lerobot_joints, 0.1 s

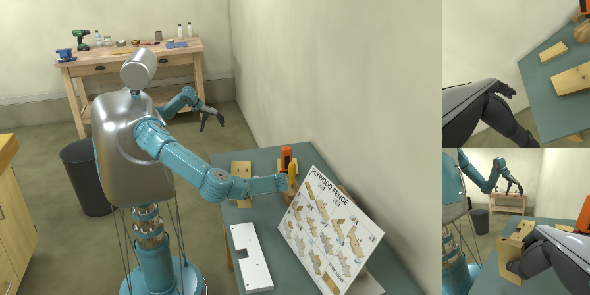R joints 56 60 -69 75 -48 77 126, 388 -286 96, -54 34 -77, 45 89 7, 11, tips 15 34 124, 16 61 125, 3 59 124. L joints 35 38 -27 133 30 -103 45, 443 218 189, 0 0 -100, -100 0 0, 96, tips 15 12 123, 21 -106 124, 4 -106 125. Torso joints 332. Base. Camera -149 -1523 1055, 30 83 -47, 92 -38 -8
{"right_j1.pos": 55.7, "right_j2.pos": 60.0, "right_j3.pos": -69.0, "right_j4.pos": 75.5, "right_j5.pos": -47.9, "right_j6.pos": 76.8, "right_j7.pos": 126.4, "right_grip.pos": 12, "right_thumb_x.pos": 15.2, "right_thumb_y.pos": 33.7, "right_thumb_z.pos": 123.6, "right_index_x.pos": 15.9, "right_index_y.pos": 60.7, "right_index_z.pos": 124.6, "right_middle_x.pos": 3.0, "right_middle_y.pos": 59.0, "right_middle_z.pos": 124.0, "left_j1.pos": 34.6, "left_j2.pos": 38.3, "left_j3.pos": -26.9, "left_j4.pos": 133.0, "left_j5.pos": 29.5, "left_j6.pos": -103.3, "left_j7.pos": 44.6, "left_grip.pos": 100, "left_thumb_x.pos": 15.2, "left_thumb_y.pos": 12.0, "left_thumb_z.pos": 123.1, "left_index_x.pos": 21.2, "left_index_y.pos": -105.7, "left_index_z.pos": 124.2, "left_middle_x.pos": 4.1, "left_middle_y.pos": -106.2, "left_middle_z.pos": 125.3, "t1.pos": 331.9, "forward.pos": 0.0, "left.pos": 0.0, "turn_left.pos": 0.0}

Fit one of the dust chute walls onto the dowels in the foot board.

{"right_j1.pos": 53.2, "right_j2.pos": 60.4, "right_j3.pos": -65.0, "right_j4.pos": 74.6, "right_j5.pos": -40.1, "right_j6.pos": 73.7, "right_j7.pos": 117.5, "right_grip.pos": 0, "right_thumb_x.pos": 18.2, "right_thumb_y.pos": 65.7, "right_thumb_z.pos": 108.6, "right_index_x.pos": 19.9, "right_index_y.pos": 37.7, "right_index_z.pos": 114.6, "right_middle_x.pos": 4.1, "right_middle_y.pos": 50.2, "right_middle_z.pos": 119.5, "left_j1.pos": 34.6, "left_j2.pos": 38.4, "left_j3.pos": -26.9, "left_j4.pos": 133.0, "left_j5.pos": 29.6, "left_j6.pos": -103.3, "left_j7.pos": 44.6, "left_grip.pos": 100, "left_thumb_x.pos": 15.2, "left_thumb_y.pos": 12.0, "left_thumb_z.pos": 123.1, "left_index_x.pos": 21.2, "left_index_y.pos": -105.7, "left_index_z.pos": 124.2, "left_middle_x.pos": 4.1, "left_middle_y.pos": -106.2, "left_middle_z.pos": 125.3, "t1.pos": 331.8, "forward.pos": 0.1, "left.pos": 0.2, "turn_left.pos": 0.0}
